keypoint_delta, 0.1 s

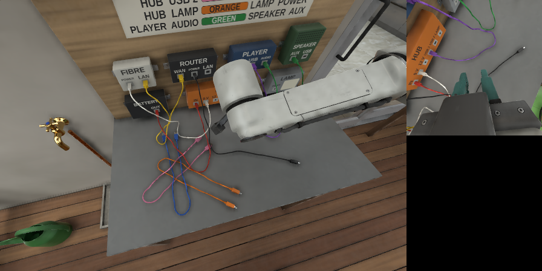R 143 391 331, 37 83 41, 74 1 -67, 29. Base. Head -14 57. Camera 603, 0 84 54, 100 0 0

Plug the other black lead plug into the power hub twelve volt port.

R528516499528500484512500469 B500500500
